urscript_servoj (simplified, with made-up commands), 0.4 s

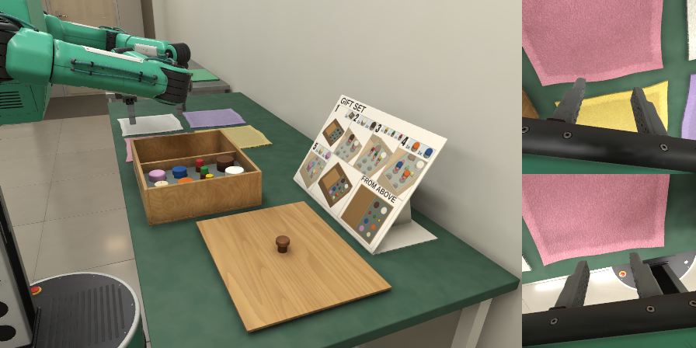R joints 73 -10 -92 97 -107 94 -71, 359 203 126, 1 0 -100, -4 -100 0, 49. L joints 72 49 -81 109 -102 90 37, 542 235 131, -1 0 -100, 38 92 0, 55. Torso joints 673. Base. Camera 280 -1220 544, 34 84 -42, 93 -37 1
right: servoj([1.2772, -0.1828, -1.5979, 1.6874, -1.8639, 1.6332, -1.2330])
right: rq_move(141)
left: servoj([1.2598, 0.8595, -1.4180, 1.9072, -1.7881, 1.5645, 0.6424])
left: rq_move(127)
set_torso([0.673])
set_base([0.000, 0.000, 0.0000])

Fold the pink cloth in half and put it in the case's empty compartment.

right: servoj([1.2255, -0.2184, -1.6632, 1.6019, -1.9204, 1.5665, -1.2605])
left: servoj([1.1763, 0.8253, -1.4383, 1.8996, -1.8791, 1.5107, 0.9269])
left: rq_move(137)
set_base([0.000, 0.000, 0.0001])
